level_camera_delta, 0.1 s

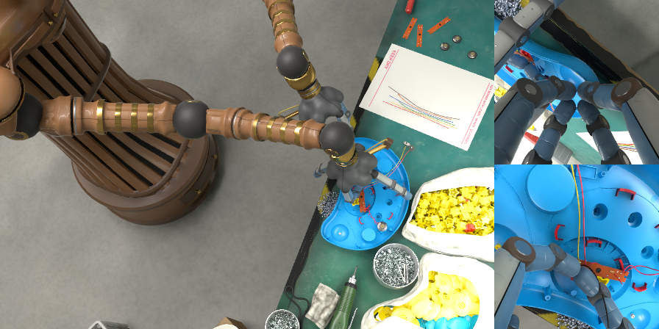R 107 1404 442, 24 97 -11, -38 -1 -92, 0, tips 0 -8 163, 131 0 169, 0 9 163, -131 0 169. L 62 1360 564, 42 79 -45, -67 60 43, 10, tips 0 15 179, 15 0 179, 0 -15 179, -15 0 179. Camera 2180, -14 93 34, 99 15 0

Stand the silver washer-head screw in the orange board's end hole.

R499500500t500503498i499500500m501496497r500500500 L500500500500500500499t500500500i500500500m500500500r499500500
